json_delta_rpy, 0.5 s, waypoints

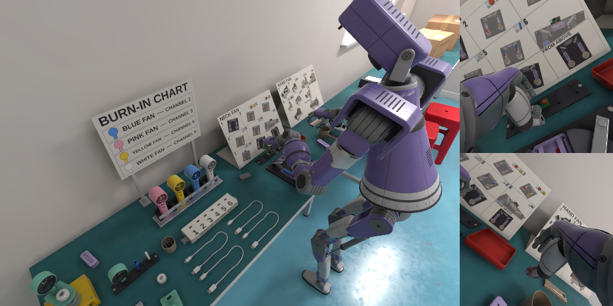R 400 -257 112, 38 -7 -92, 92 7 38, 42, tips 15 18 125, 24 75 125, 6 75 125, -10 40 67. L 491 25 28, 13 -5 -99, -99 0 -13, 10, tips 17 -30 107, 18 -65 108, 6 -44 74, -10 -40 66. Base. Camera -98 878 899, 56 -51 -65, -70 -71 -5

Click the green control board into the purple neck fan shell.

{"right": {"position": {"x": 0.4, "y": 0.3, "z": 0.0}, "rotation": {"roll": 0.0, "pitch": -0.1, "yaw": 0.3}, "thumb": {"thumb_x": 0.1, "thumb_y": -0.2, "thumb_z": 0.0}, "index": {"index_x": 0.0, "index_y": -0.2, "index_z": 0.0}, "middle": {"middle_x": 0.0, "middle_y": 0.1, "middle_z": 0.0}, "ring": {"ring_x": 0.0, "ring_y": 0.0, "ring_z": 0.3}}, "left": {"position": {"x": 3.8, "y": -0.2, "z": -21.5}, "rotation": {"roll": 3.0, "pitch": 7.4, "yaw": 0.3}, "thumb": {"thumb_x": 0.0, "thumb_y": 0.2, "thumb_z": 0.1}, "index": {"index_x": -0.1, "index_y": -0.1, "index_z": 0.0}, "middle": {"middle_x": -0.4, "middle_y": 0.6, "middle_z": 0.6}, "ring": {"ring_x": 0.0, "ring_y": 0.2, "ring_z": -0.4}}, "base": {"forward": -0.4, "left": -0.1, "turn_left": 0.0}}
